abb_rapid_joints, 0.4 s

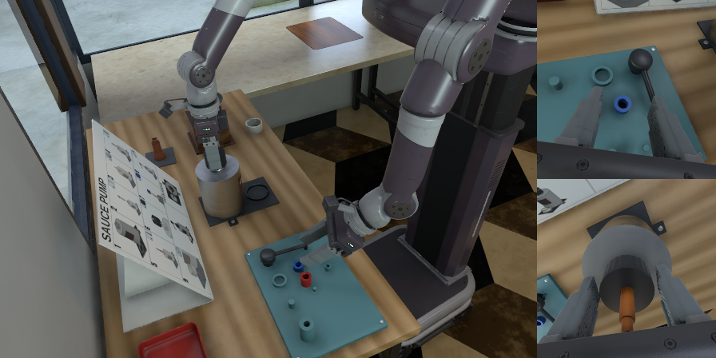R joints -4 75 14 45 0 45 -155, 590 -151 159, 0 0 -100, -36 -93 0, 62. L joints 9 67 65 39 135 43 8, 517 148 64, 65 -39 -65, -52 -86 0, 50. Torso joints 934. Base. Camera 809 615 743, -32 -69 -65, -87 48 -8
T_ROB_R: MoveAbsJ [-4.2,75.4,14.4,45.2,-0.1,44.9,-154.8], vmax, fine, tool0;
T_ROB_R: g_MoveTo 62.5;
T_ROB_L: MoveAbsJ [8.5,67.0,65.5,39.0,134.7,42.9,8.1], vmax, fine, tool0;
T_ROB_L: g_MoveTo 50.2;
Set_torso [933.7];
Set_base [0.0,0.0,0.0];

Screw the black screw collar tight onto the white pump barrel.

T_ROB_R: MoveAbsJ [-4.2,74.7,15.0,46.0,-0.2,43.8,-154.7], vmax, fine, tool0;
T_ROB_R: g_MoveTo 42.4;
Set_base [0.0,0.2,0.0];
